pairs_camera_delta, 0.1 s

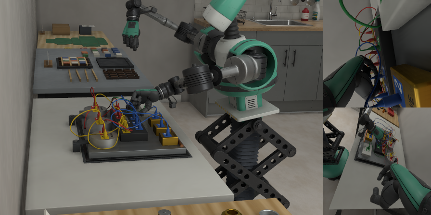R -123 -276 2350, 6 89 45, -13 46 -88, 11, tips 17 28 106, 17 66 108, 7 43 74, -10 40 66, -22 39 59. L -117 30 1961, -45 70 -55, 88 25 -40, 1, tips 16 -35 106, 19 -56 108, 7 -45 63, -10 -43 56, -22 -42 51. Base. Camera 680, 4 -96 -29

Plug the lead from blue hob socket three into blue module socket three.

R: position x=-1 y=+0 z=+0 grip=-1 thumb thumb_x=+0 thumb_y=+0 thumb_z=+0 index index_x=+0 index_y=+1 index_z=+0 middle middle_x=+0 middle_y=+0 middle_z=-1 ring ring_x=+0 ring_y=+0 ring_z=+0 little little_x=+0 little_y=+0 little_z=+0 | L: position x=+0 y=+12 z=+5 rotation rx=+3.5 ry=-0.2 rz=+1.8 grip=-1 thumb thumb_x=+5 thumb_y=-26 thumb_z=-17 index index_x=+6 index_y=+24 index_z=-19 middle middle_x=+0 middle_y=+1 middle_z=+1 ring ring_x=+0 ring_y=+0 ring_z=+1 little little_x=+0 little_y=+1 little_z=+1 | base forward=+0 left=+0 turn_left=+0.0
